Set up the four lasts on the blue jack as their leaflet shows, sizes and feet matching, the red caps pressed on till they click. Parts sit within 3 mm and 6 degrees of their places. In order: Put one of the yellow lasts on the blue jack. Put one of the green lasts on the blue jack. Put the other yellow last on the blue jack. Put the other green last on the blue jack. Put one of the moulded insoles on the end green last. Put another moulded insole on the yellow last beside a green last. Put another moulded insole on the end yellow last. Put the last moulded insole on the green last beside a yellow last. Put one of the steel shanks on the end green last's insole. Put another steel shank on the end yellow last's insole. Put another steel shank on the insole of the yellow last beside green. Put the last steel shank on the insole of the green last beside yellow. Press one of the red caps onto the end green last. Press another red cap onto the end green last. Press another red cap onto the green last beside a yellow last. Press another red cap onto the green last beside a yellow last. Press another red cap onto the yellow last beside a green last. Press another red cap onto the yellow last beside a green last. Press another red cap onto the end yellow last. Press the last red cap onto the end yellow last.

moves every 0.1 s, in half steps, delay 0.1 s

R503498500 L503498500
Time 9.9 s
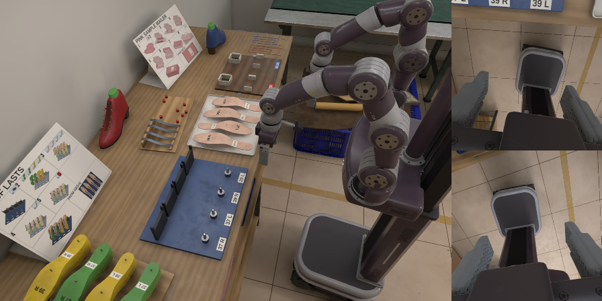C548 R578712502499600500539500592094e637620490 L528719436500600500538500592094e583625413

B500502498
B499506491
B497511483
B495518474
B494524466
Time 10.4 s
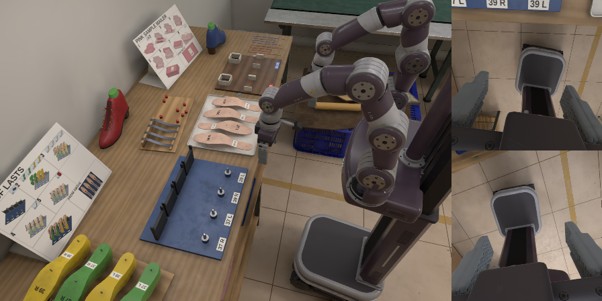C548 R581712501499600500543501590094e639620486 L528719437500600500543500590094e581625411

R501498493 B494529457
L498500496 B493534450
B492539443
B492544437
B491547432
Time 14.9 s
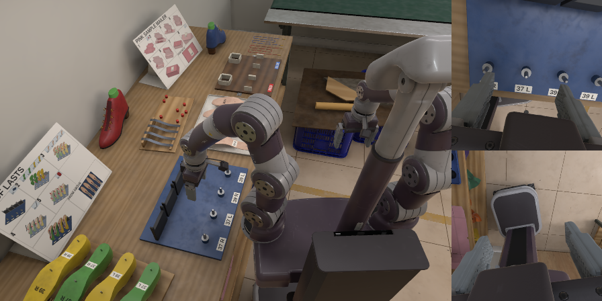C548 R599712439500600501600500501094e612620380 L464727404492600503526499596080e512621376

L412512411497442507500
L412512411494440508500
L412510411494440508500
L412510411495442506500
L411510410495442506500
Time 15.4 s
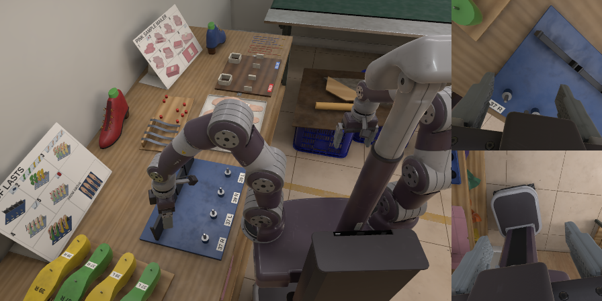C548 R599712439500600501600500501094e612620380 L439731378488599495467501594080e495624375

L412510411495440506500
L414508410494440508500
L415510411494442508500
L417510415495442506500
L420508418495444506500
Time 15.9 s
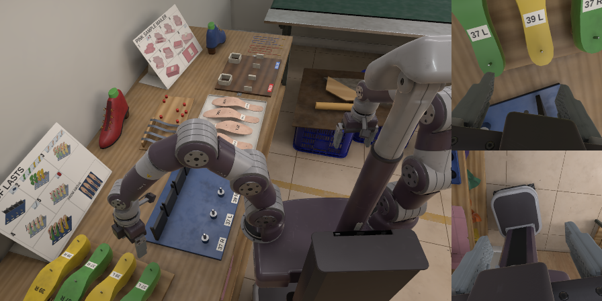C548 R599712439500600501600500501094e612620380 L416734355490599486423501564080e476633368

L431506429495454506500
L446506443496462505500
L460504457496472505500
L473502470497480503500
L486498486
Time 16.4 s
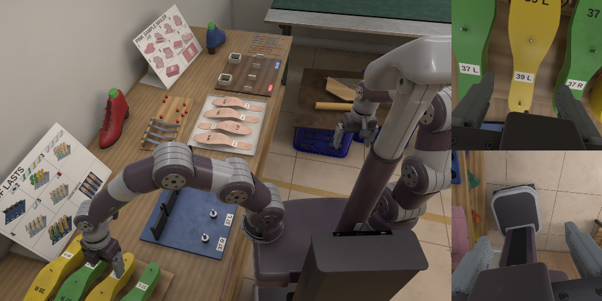C548 R599712438500600501600500501094e612620380 L403736341493598481407500537080e466641363

hold
L502498501499500502500
hold
hold
hold
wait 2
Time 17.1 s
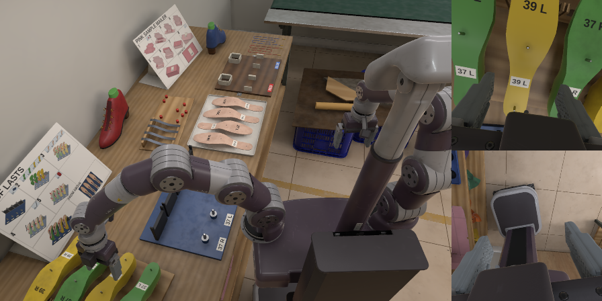C548 R599712439500600501600500501094e612620380 L402736340493598481406500534080e464642362

L504496501
hold
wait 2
L501508493
L498522483500502500500
L496544476
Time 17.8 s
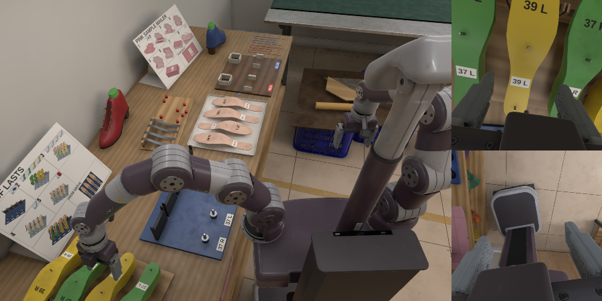C548 R599712439500600501600500501094e612620380 L402737339493598481406500534080e463644361

L497560472500502500500
L498568478500502500500
L500570487
L502554494
L501536498
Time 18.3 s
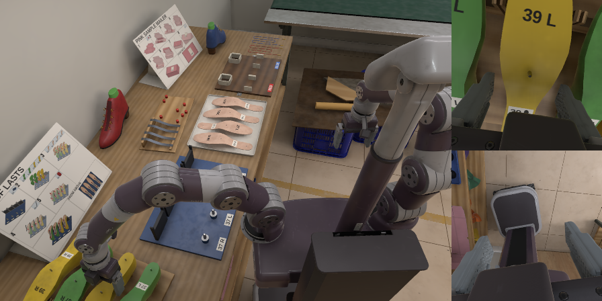C548 R599712438500600501600500501094e612620380 L401754334494598481407501536080e457653358

L502518501
hold
hold
hold
L503496500500500500460
L503498500500500500460
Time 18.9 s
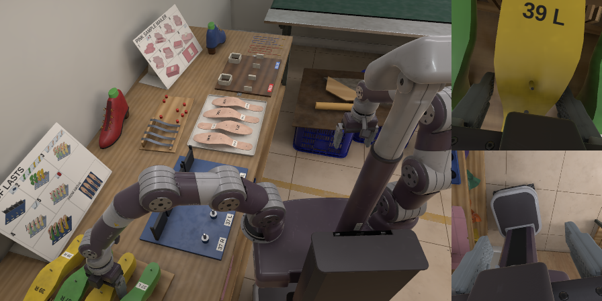C548 R599712439500600501600500501094e612620380 L401758334493598481407500536080e456655357

L502498501500500500460
L500498500499500502490
L500490500500500500490
L502476501500500500490
L503454503
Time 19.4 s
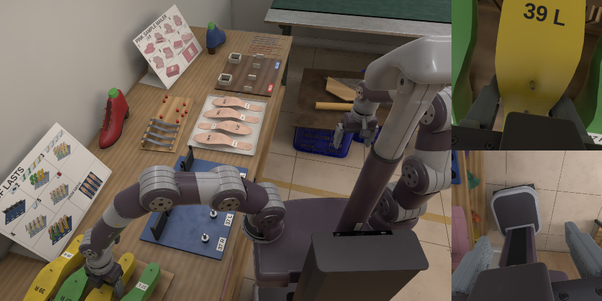C548 R599712439500600501600500501094e612620380 L401757334493598481407501536059e456654357

L508430506499502502500
L517416524500508500500
L531414551500518500500
L543424574500524500500
L550436584500528500500
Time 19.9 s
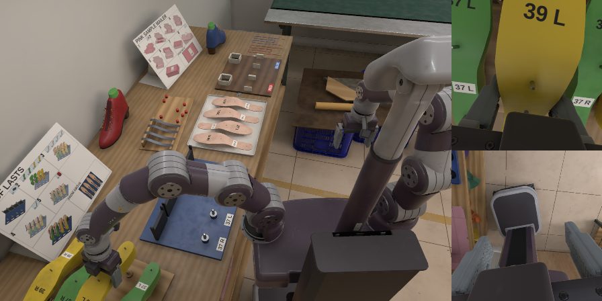C548 R599712438500600501600500501094e612620380 L405739341491598481410500545059e468639364

L555452591501530498500
L557468595501532498500
L557482598500532500500
L559490599501532498500
L561496600501534498500
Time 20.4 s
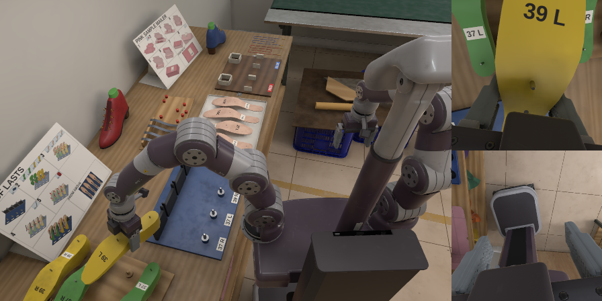C548 R599712439500600501600500501094e612620380 L418731363486598484425500566059e481631372

L561498600501534498500
L562500599501534498500
L562502599501534498500
L562506599501532498500
Re500502500 L559510599503532500500e518494535
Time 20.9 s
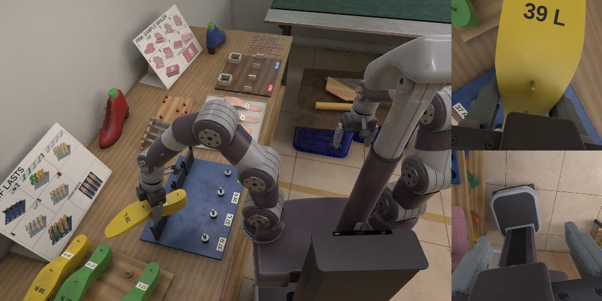C548 R599712439500600501600500501094e612620380 L434732392482598489451501587059e493627383

L559512599503534500500
L562512599501534498500
L562510599501534498500
L562510599501534498500
L562512599503534500500
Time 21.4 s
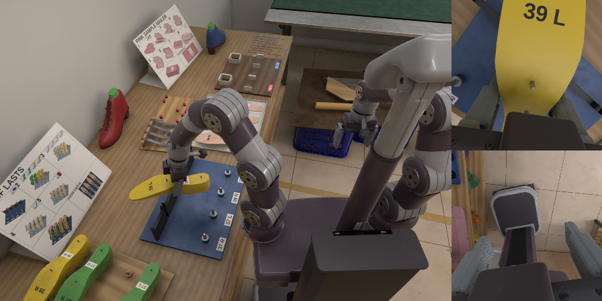C548 R599712439500600501600500501094e612620380 L449735419480598495481501598059e497627393

L562512599502532501500
L562510599500532500500
L562510599501534498500
L557510592503532500500
L551508580503528500500
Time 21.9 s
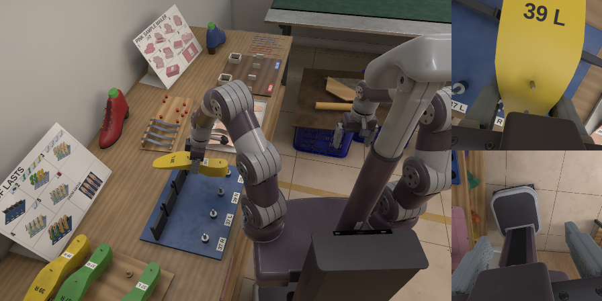C548 R599712439500600501600500501094e612620380 L464740446479598501511501599059e501632407

L544506564501522498500
L532502546501516498500
L519498528503510500500
L510496510
L504496501500502500500
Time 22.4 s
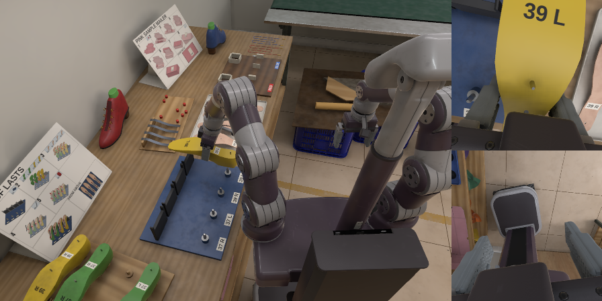C548 R599712439500600501600500501094e612620379 L472742460480598505526500597059e503634413

hold
L501494498
L503498497
L502506494
L502512494
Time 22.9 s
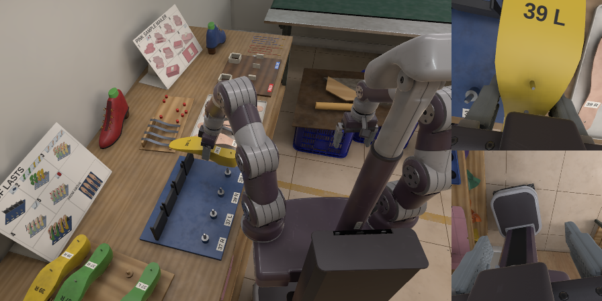C548 R599712439500600501600500501094e612620380 L472743460480598505527500596059e502635413

L501514496
L501514498
L503514497
L503514497502502501500
L503516497
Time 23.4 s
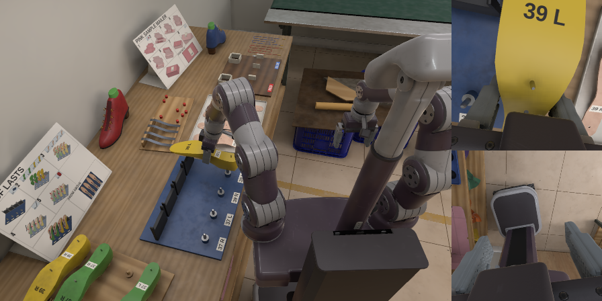C548 R599712439500600501600500501094e612620380 L472748459481598505526501596059e501637415

L503520497
L503522497
L504516498
hold
hold
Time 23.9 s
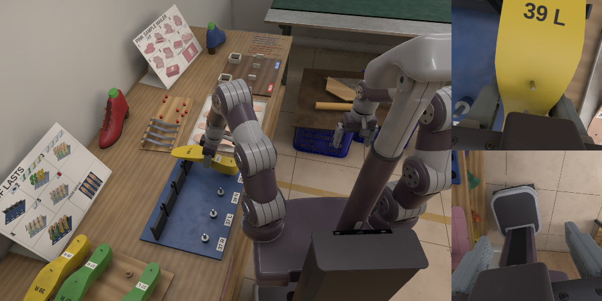C548 R599712439500600501600500501094e612620380 L472754459480598505527500596059e500641418

hold
L503498497500500500520
hold
hold
hold
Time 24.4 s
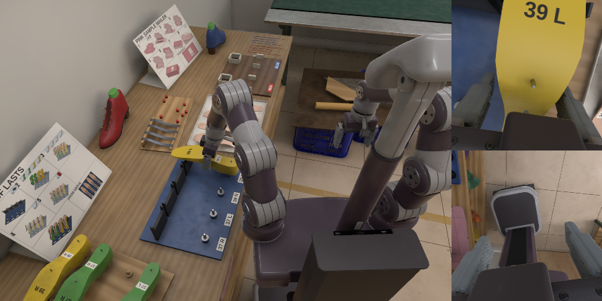C548 R599712439500600501600500501094e612620380 L473754459480598506527500596079e500641419

L500492497
L500478497
L501456496
L501436493500498500500
L493426474498490499500
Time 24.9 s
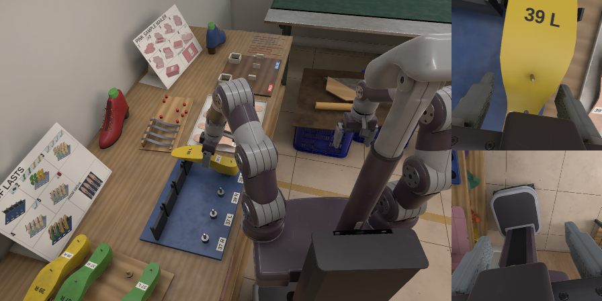C548 R599712439500600501600500501094e612620380 L472748459480598506527500596079e501638416

L479426440498480496500
L466442408499470494500
L458464386501464496500
L456484377501460496500
L454496376499458494500
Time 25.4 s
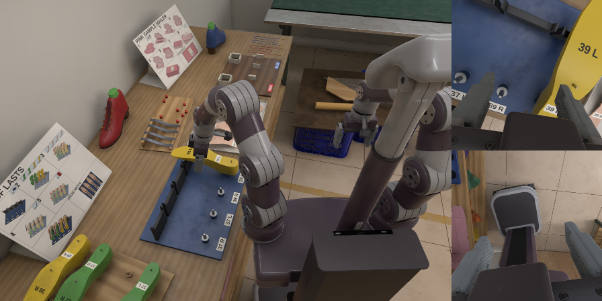C548 R599712439500600501600500501094e612620380 L464733435483599502500498600079e502626395

L456500377499458494500
L456502377501458496500
L456502377501458496500
L454500376501458496500
L454500376500458497500
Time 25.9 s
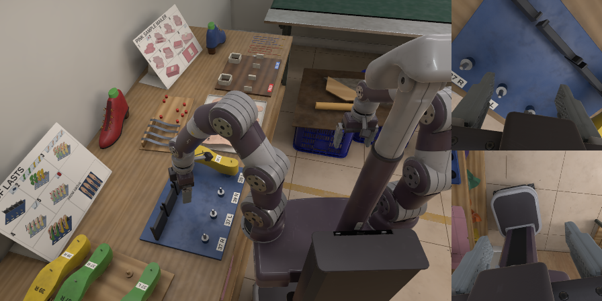C548 R599712439500600501600500501094e612620380 L453734405489599500466496594079e500624384

L454502376500458497500
L456502377499458494500
L456500377499458494500
L454502376498458496500
L456502377500458497500
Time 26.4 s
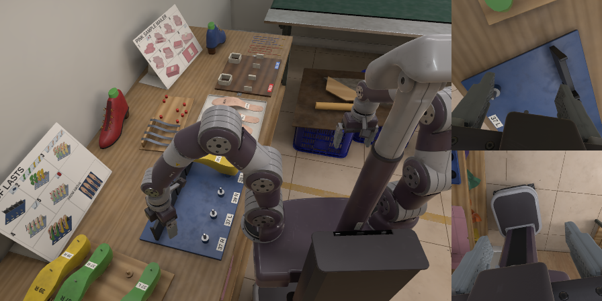C548 R599712439500600501600500501094e612620380 L441734373494600499433497574079e493625374

L456502380500458497500
L456500382498460496500
L462500395498464496500
L469502414500470497500
L476500434498478499500
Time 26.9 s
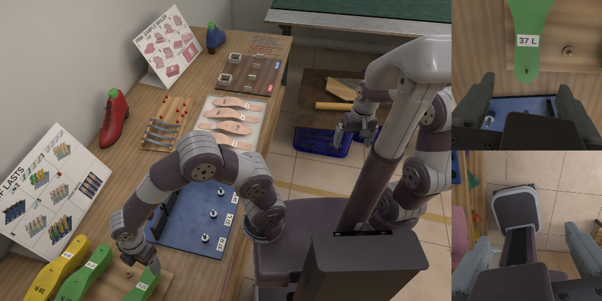C548 R599712438500600501600500501094e612620380 L430735341499600500410499544079e480632359

L483500451498482499500
L491500467498488499500
L497498485
L501498496499498502500
hold
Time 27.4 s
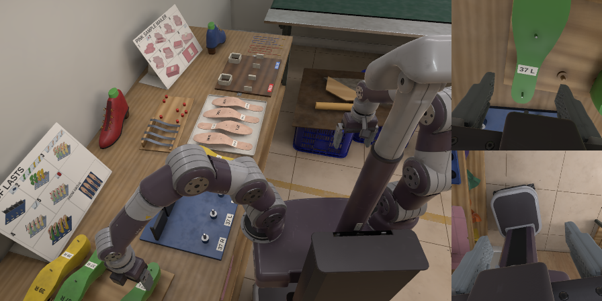C548 R599712438500600501600500501094e612620380 L427735333500600500407500536079e477634355

hold
L498510496
L496524489
L491542482
L491556480500500500500
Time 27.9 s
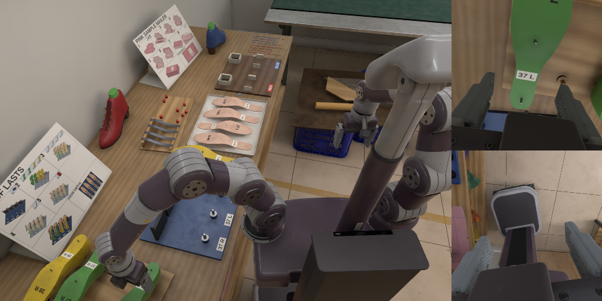C548 R599712439500600501600500501094e612620380 L426741331500600500407500536079e474638352

L493566484
L496568489
L501554496
L503534500
L502516501
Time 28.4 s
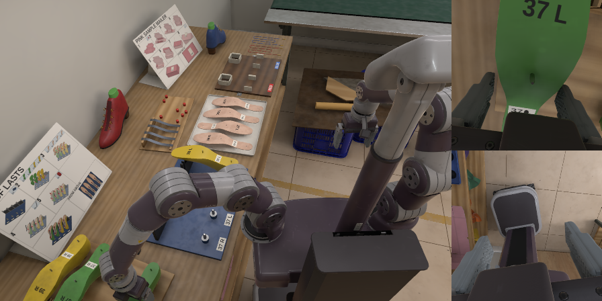C548 R599712438500600501600500501094e612620380 L424755328501600500407500536079e467646348

hold
hold
hold
L502498501500498500460
L502498501500498500460
L502498501500500500460
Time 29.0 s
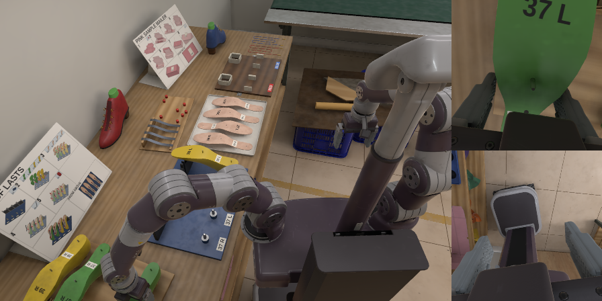C548 R599712438500600501600500501094e612620380 L424757328500600500406500535054e466647348

L502498501500502500490
L502490501500500500490
L502478501500500500490
L502458501
L505438504499502502500
L516438525500512500500
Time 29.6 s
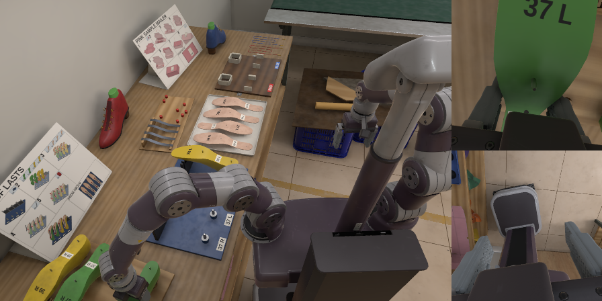C548 R599712438500600501600500501094e612620380 L424752328501600500407500536054e469643350

L531450561500530500500
L542466585500544500500
L547474595500548500500
L547476595500548500500
L547476595501550498500
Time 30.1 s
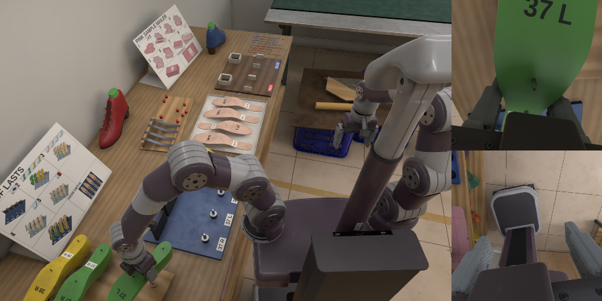C548 R599712439500600501600500501094e612620380 L432742344500600499420500561054e478634359

L549478596501550498500
L549482596503550500500
L549486596503550500500
L549492596501548498500
L549498596501550498500
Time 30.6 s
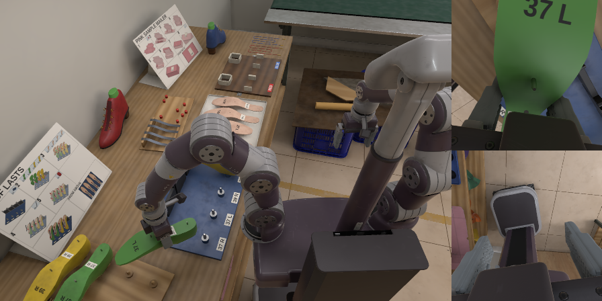C548 R599712439500600501600500501094e612620380 L443738370500600500456500590054e489627371

L549502596503550500500
L547504595503550500500
L547504595502550501500
L545504588503546500500
L541504577501540498500
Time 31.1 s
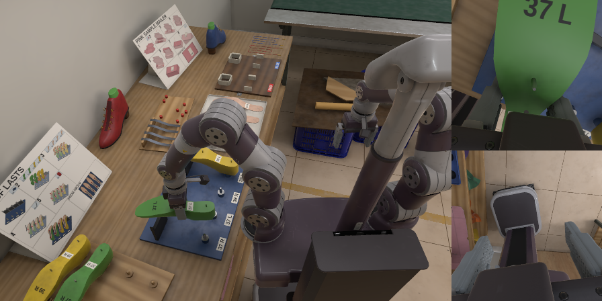C548 R599712439500600501600500501094e612620380 L456740398499600499506501600054e495626383

L531502561501530498500
L522498543503522500500
L514496524503514500500
hold
L502496501
